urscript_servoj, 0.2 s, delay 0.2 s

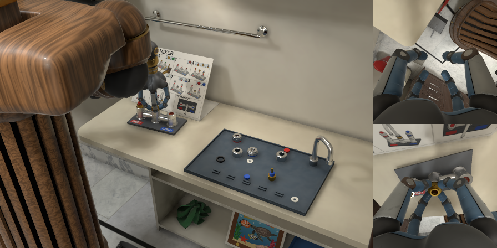R joints -55 62 77 61 -59 -87 150, 756 85 93, 0 0 -100, -89 -46 0, 28, tips 0 -24 179, 23 0 178, 0 24 179, -25 -1 178. L joints 76 77 -96 142 77 -97 140, 436 300 275, 0 0 -100, -26 -96 0, 60, tips 0 40 179, 39 0 179, 0 -40 179, -40 0 179. Torso joints 409. Base. Camera -692 -786 1067, 75 37 -54, 40 -91 -6
servoj([-0.9657, 1.0783, 1.3395, 1.0560, -1.0262, -1.5120, 2.6164]) # right
rq_move(218) # right
set_thumb([0.000, -0.024, 0.179]) # right
set_index([0.023, 0.000, 0.178]) # right
set_middle([0.000, 0.024, 0.179]) # right
set_ring([-0.025, -0.001, 0.178]) # right
servoj([1.3291, 1.3405, -1.6726, 2.4763, 1.3402, -1.6914, 2.4484]) # left
rq_move(177) # left
set_thumb([0.000, 0.040, 0.179]) # left
set_index([0.039, 0.000, 0.179]) # left
set_middle([0.000, -0.040, 0.179]) # left
set_ring([-0.040, 0.000, 0.179]) # left
set_torso([0.409])
set_base([0.000, 0.000, 0.0000])

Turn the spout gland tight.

servoj([-0.9657, 1.0799, 1.3384, 1.0532, -1.0316, -1.5127, 2.6494]) # right
rq_move(214) # right
set_thumb([0.000, -0.026, 0.180]) # right
set_index([0.025, 0.000, 0.179]) # right
set_middle([0.000, 0.026, 0.180]) # right
set_ring([-0.027, -0.001, 0.179]) # right
set_index([0.040, 0.000, 0.179]) # left
set_base([0.000, 0.000, -0.0001])
